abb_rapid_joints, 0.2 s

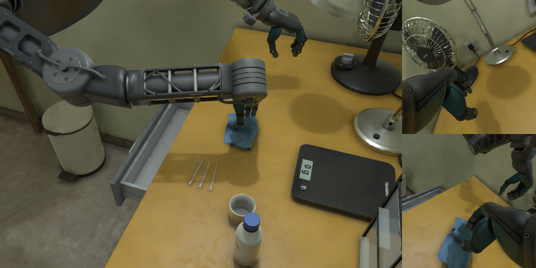R joints 73 10 -61 44 95 -86 -77, 637 -41 944, 1 0 -100, -26 97 0, 32, tips 15 24 125, 21 70 126, 4 71 125, -12 71 121. L joints 66 26 -58 89 20 -101 69, 664 182 1023, 9 13 -99, -86 -49 -14, 37, tips 15 -20 124, 21 -73 126, 4 -73 126, -12 -73 122. Torso joints 332. Base. Camera 865 -679 1561, -34 62 -71, 88 48 0
T_ROB_R: MoveAbsJ [73.0,10.3,-60.7,44.1,95.3,-85.8,-77.0], vmax, fine, tool0;
T_ROB_R: g_MoveTo 31.9;
T_ROB_R: Set_thumb [15.1,23.5,124.7];
T_ROB_R: Set_index [21.2,70.3,125.6];
T_ROB_R: Set_middle [3.9,70.6,125.5];
T_ROB_R: Set_ring [-12.2,70.6,121.3];
T_ROB_L: MoveAbsJ [65.9,26.1,-57.6,88.9,20.5,-101.2,68.5], vmax, fine, tool0;
T_ROB_L: g_MoveTo 37.4;
T_ROB_L: Set_thumb [14.9,-20.4,124.2];
T_ROB_L: Set_index [21.4,-72.7,125.6];
T_ROB_L: Set_middle [4.0,-72.9,125.7];
T_ROB_L: Set_ring [-12.4,-73.4,121.9];
Set_torso [332.2];
Set_base [0.0,0.0,0.0];

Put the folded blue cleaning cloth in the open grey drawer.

T_ROB_R: MoveAbsJ [72.9,10.3,-60.7,44.2,95.3,-85.9,-76.8], vmax, fine, tool0;
T_ROB_R: Set_thumb [15.1,23.6,124.7];
T_ROB_R: Set_index [21.2,70.5,126.3];
T_ROB_R: Set_middle [3.9,70.6,125.4];
T_ROB_R: Set_ring [-12.2,70.6,121.2];
T_ROB_L: g_MoveTo 37.5;
T_ROB_L: Set_thumb [15.0,-20.2,124.2];
T_ROB_L: Set_index [21.3,-72.4,125.6];
T_ROB_L: Set_middle [4.0,-72.8,125.7];
T_ROB_L: Set_ring [-12.4,-73.5,121.8];
Set_base [0.1,0.0,0.0];
